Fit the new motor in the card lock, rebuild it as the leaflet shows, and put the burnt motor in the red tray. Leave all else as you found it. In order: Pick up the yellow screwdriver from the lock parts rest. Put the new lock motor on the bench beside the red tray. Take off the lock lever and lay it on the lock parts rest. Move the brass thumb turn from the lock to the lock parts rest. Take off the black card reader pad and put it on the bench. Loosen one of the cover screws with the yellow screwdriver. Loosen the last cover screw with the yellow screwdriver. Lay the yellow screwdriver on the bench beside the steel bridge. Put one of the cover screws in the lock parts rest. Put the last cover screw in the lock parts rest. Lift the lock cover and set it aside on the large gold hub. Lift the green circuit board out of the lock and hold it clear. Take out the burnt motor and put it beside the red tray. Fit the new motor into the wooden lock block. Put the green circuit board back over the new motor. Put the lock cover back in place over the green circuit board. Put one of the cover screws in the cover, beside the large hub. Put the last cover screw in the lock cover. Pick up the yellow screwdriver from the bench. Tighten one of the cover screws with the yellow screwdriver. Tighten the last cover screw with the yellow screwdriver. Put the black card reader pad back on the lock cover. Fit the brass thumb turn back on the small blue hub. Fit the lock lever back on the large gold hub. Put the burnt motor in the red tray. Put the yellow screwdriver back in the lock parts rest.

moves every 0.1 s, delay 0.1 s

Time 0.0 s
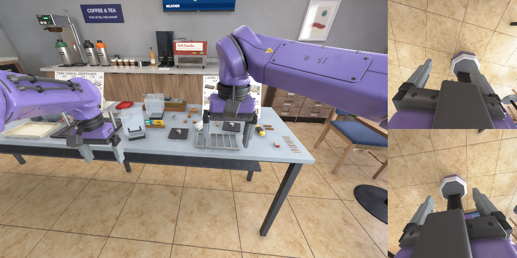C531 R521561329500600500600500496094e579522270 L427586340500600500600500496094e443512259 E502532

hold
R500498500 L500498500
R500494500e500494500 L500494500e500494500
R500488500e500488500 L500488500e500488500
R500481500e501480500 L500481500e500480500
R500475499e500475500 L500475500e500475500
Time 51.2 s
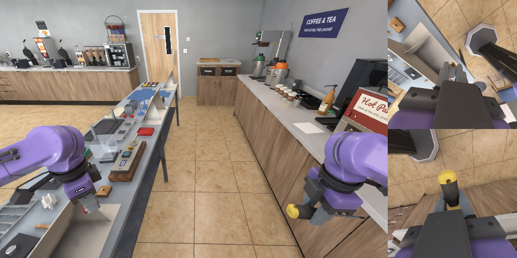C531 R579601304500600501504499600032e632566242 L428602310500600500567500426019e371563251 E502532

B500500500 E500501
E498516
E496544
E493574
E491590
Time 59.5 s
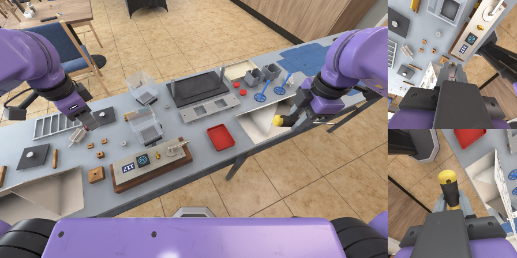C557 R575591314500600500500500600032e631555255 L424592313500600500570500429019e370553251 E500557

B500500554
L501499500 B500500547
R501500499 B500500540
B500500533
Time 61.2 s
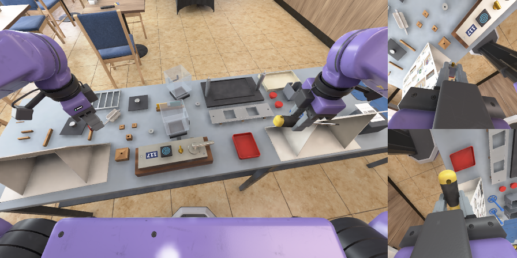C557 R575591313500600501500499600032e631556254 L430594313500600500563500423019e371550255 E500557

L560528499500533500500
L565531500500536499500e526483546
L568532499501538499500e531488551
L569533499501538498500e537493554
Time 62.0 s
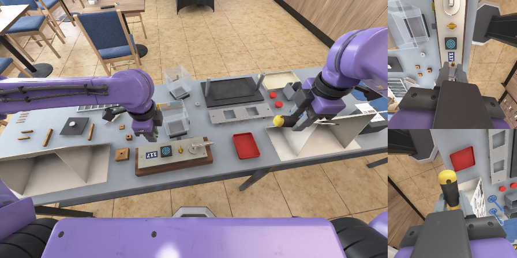C557 R575591313501600501500499600032e631556254 L468612313499600500494499400019e389543282 E500557

L570533499500538499500e559519547
L570533499501538499500e559522541
L570533498501539498500e563528536
L570533498501539498500e563532530
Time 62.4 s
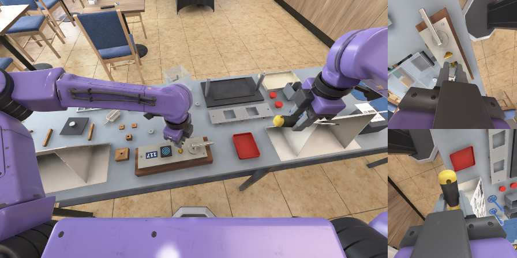C557 R575591313501600500500500600032e631556254 L490623313499600499453499412019e408547298 E500557

L570532498500539498500e564534524
L569532499500538499500e566536518
L569532499501538499500e564536511
L569533499501538499500e565538505
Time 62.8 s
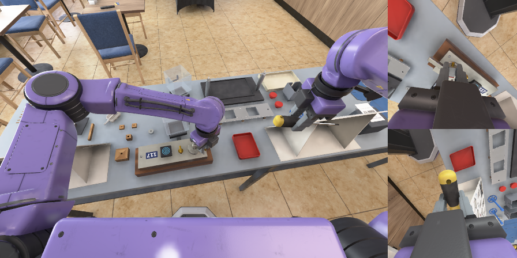C557 R575591313500600500500500600032e631556254 L515635313499600499418499443019e434560308 E500557

Re500501500 L566536499501536498500e562540499
L560539499501533498500e558541494
L544546499501525499500e544541491
L528552500501516499500
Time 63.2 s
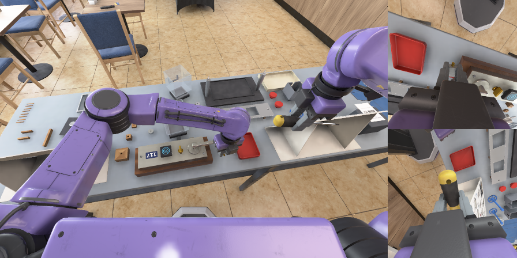C557 R575591313500600500500500600032e631556254 L534647312499600500403499477019e453573307 E500557

L514550500501508499500
L505544500
L501535500
L499526501
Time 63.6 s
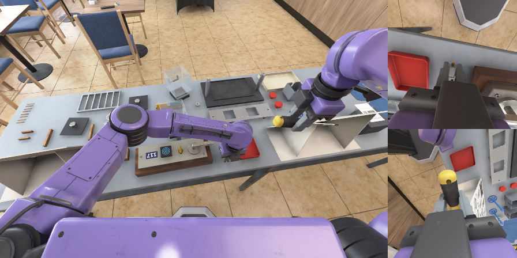C557 R575591313500600500500500600032e631556254 L538661312500600500401500484019e458581305 E500557

L500516501
hold
hold
hold
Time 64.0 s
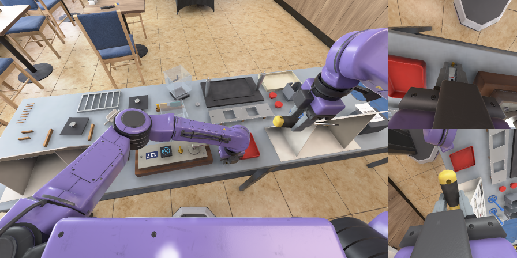C557 R575591313500600500500500600032e631556254 L538667313500600500401500484019e459584304 E500557

hold
L500500499500500500516
hold
hold
hold
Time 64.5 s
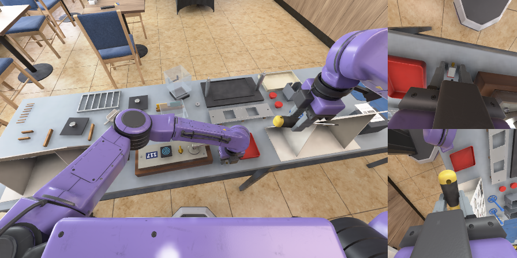C557 R575591313500600500500500600032e631556254 L538667312500600500401500484035e459584304 E500557

L499495500e497501501
L499487500
L499474501
L500461500
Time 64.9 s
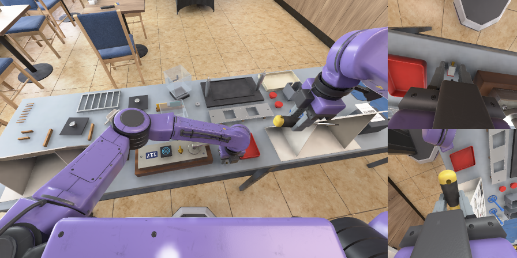C557 R575591313500600501500499600032e631556254 L538663312500600500401500484035e458583304 E500557

L498449501500497500500e492473506
L494440501500493500500
L485442503499482500500
L475454505499468500500
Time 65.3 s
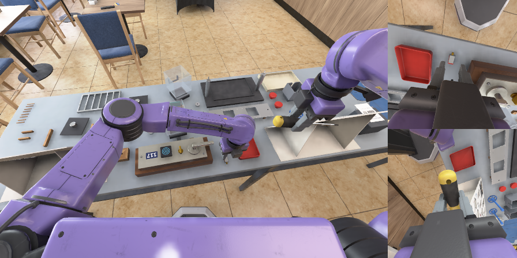C557 R575592313500600500500500600032e631556254 L536646313501600501403501477035e454573307 E500557

L466469507499457500504e468466505
L461481508499450501500e466471503
L459487509499448501500e465475501
L459490508499447501497e466475499
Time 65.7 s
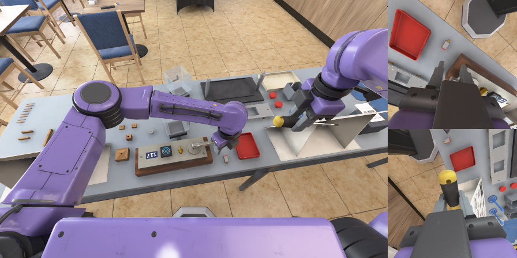C557 R575591313500600501500499600032e631556254 L527638315501600500421501439039e446564308 E500557

L459491509500447500500e466475497
L459492508500447500500e467474495
L459492509500448500500e468475493
L460492508499449500500e470477492
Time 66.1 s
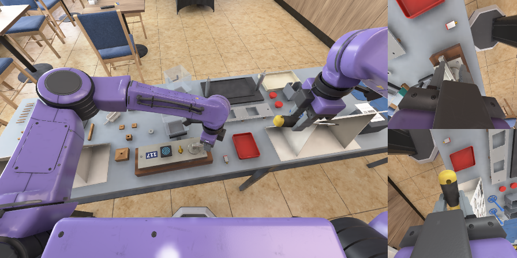C557 R575591313500600501500499600032e631556254 L512634318501600501475501403036e433554306 E500557

L466496507499456500500
L475504505499468500500
L485508503499481501500
L493507501
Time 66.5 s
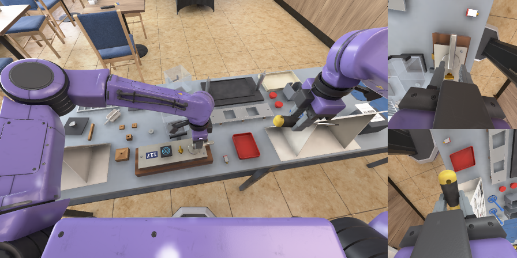C557 R575591313500600501500499600032e631556254 L503635320501600500516500401036e426549305 E500557

hold
L499501500500499500500
hold
hold
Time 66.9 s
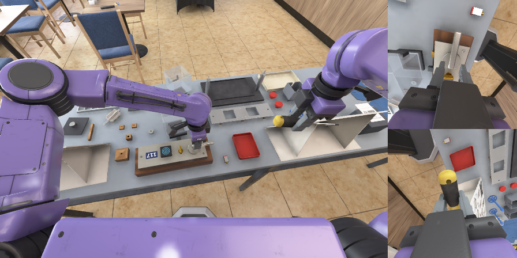C557 R575591313500600500500500600032e631556254 L502636320500600500519500402036e426549304 E500557

hold
Le510480495
Le521463490
Le532449483
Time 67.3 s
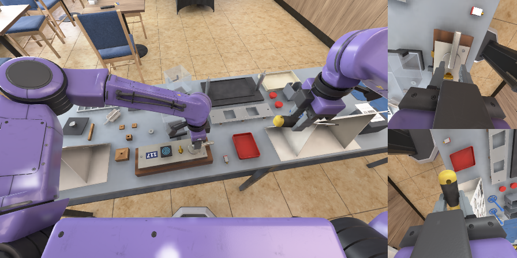C557 R575591313500600500500500600032e631556254 L502636320500600500519500402036e426548304 E500557

L500499500e538448479
L500499500e542451475
Le544456472
Le545462470
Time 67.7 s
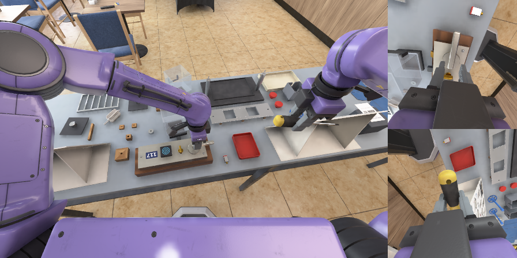C557 R575591313500600500500500600032e631556254 L502635320500600500518500402036e441529296 E500557

Le545469469
Le545475469
Le542481471
L499499501
